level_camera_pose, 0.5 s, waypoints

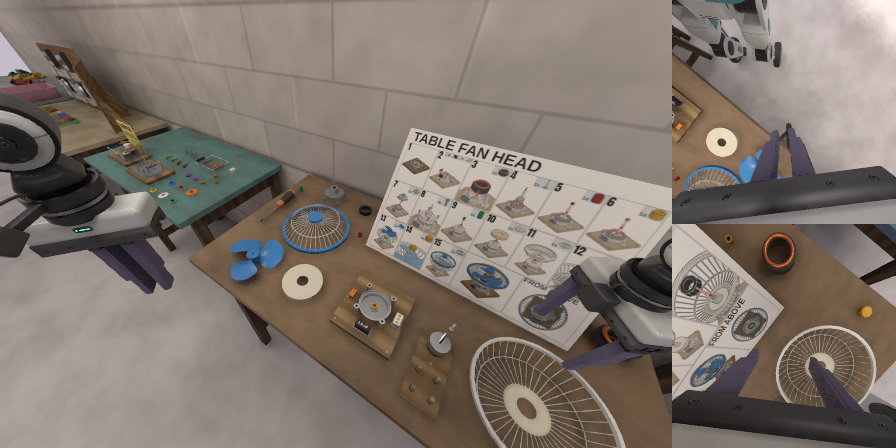R 433 457 173, -1 100 2, -12 2 -99, 92. L -312 341 216, 0 100 0, -96 0 -28, 17. Base. Camera 569, 0 68 73, 100 0 0
R608614293499600502488502401092 L422585304500600500404500472017 B500500500

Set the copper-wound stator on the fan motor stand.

R644616285500600501454501411092
